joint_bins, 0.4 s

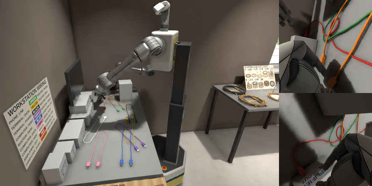R joints 20 18 -28 97 29 -79 -104, 644 -171 115, 71 -16 -68, -41 69 -59, 14, tips 15 29 134, 16 73 136, 7 47 80, -11 43 71. L joints 45 32 -87 74 35 -9 -21, 663 64 22, 54 -2 -84, 4 100 0, 14, tips 15 -30 134, 17 -72 135, 7 -47 80, -11 -43 71. Torso joints 879. Base. Camera -208 1281 776, 30 -85 -42, -94 -34 1

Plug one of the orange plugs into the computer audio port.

128 128 128 128 128 128 128 36 128 128 128 128 128 128 128 128 128 128 128 128 128 126 127 124 129 130 127 19 129 123 128 128 131 128 128 128 128 128 128 128 128 128 128 128
